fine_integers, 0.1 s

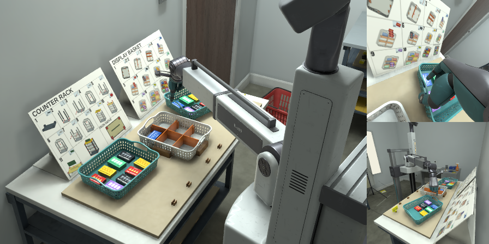R 797 -334 124, 5 10 -99, 63 -77 -4, 21, tips 15 20 122, 15 75 123, 6 36 87, -8 31 78, -18 32 70. Base. Camera -341 934 1139, 53 -63 -56, -76 -65 1
79748,-33433,12450,-28860,-10267,-1266,2070,1492,1997,12210,1486,7492,12318,620,3643,8686,-838,3147,7786,-1842,3232,7003,0,0,0

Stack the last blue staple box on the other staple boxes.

81199,-36976,12246,-26594,-15637,-599,2070,1565,2014,12208,1476,7480,12317,612,3654,8699,-845,3125,7701,-1820,3252,7048,-1,0,-1
